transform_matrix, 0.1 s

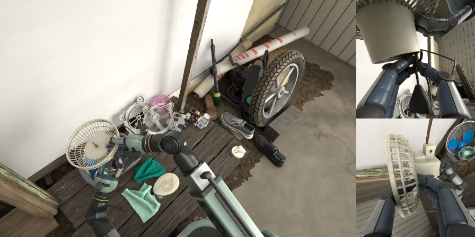R 638 -33 613, 70 55 -46, -35 -30 -89, 0, tips 0 -5 145, 12 8 145, -12 9 146. L 653 -41 523, 46 -74 49, -83 -56 -6, 0, tips 0 6 144, 12 -1 145, -12 0 145. Camera 250 83 1340, 36 -43 -82, -68 -72 8
right matrix: 0.624 -0.350 0.699 0.638 -0.781 -0.301 0.547 -0.033 0.019 -0.887 -0.462 0.613; gripper: 0.000; thumb: 0.000 -0.005 0.145; index: 0.012 0.008 0.145; middle: -0.012 0.009 0.146
left matrix: -0.321 -0.825 0.464 0.653 0.374 -0.561 -0.738 -0.041 0.870 -0.063 0.489 0.523; gripper: 0.000; thumb: 0.000 0.006 0.144; index: 0.012 -0.001 0.145; middle: -0.012 0.000 0.145

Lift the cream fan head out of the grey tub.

right matrix: 0.623 -0.346 0.701 0.638 -0.782 -0.298 0.548 -0.033 0.019 -0.890 -0.456 0.614; thumb: 0.000 0.027 0.121; index: 0.012 -0.021 0.126; middle: -0.012 -0.010 0.138
left matrix: -0.297 -0.827 0.477 0.653 0.369 -0.561 -0.741 -0.040 0.881 -0.044 0.472 0.523; thumb: 0.000 -0.025 0.122; index: 0.012 0.024 0.130; middle: -0.012 0.024 0.130
